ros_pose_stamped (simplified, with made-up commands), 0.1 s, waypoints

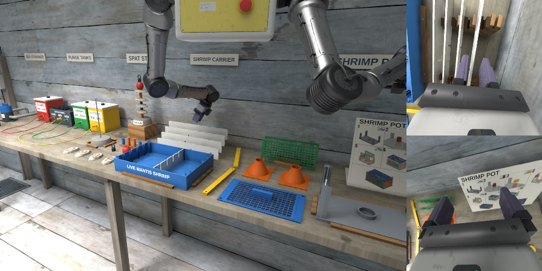R 132 -595 408, 76 -22 -61, -28 -96 -1, 94. L 447 206 177, 13 48 -87, 96 -26 0, 24. Base. Camera -882 -106 532, 93 19 -32, 20 -98 0
right_pose: {position: {x: 0.1324, y: -0.5946, z: 0.4081}, orientation: {x: 0.888, y: -0.130, z: 0.437, w: 0.060}}
right_gripper: {position: 0.0940}
left_pose: {position: {x: 0.4465, y: 0.2058, z: 0.1770}, orientation: {x: -0.769, y: -0.586, z: -0.203, w: 0.157}}
left_gripper: {position: 0.0243}
base: {forward: 0.0000, left: 0.0000, turn_left: 0.000}

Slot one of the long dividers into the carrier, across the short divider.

right_pose: {position: {x: 0.1326, y: -0.5945, z: 0.4074}, orientation: {x: 0.888, y: -0.130, z: 0.437, w: 0.060}}
left_pose: {position: {x: 0.4504, y: 0.2117, z: 0.1470}, orientation: {x: -0.769, y: -0.586, z: -0.206, w: 0.155}}
base: {forward: -0.0002, left: 0.0000, turn_left: 0.000}
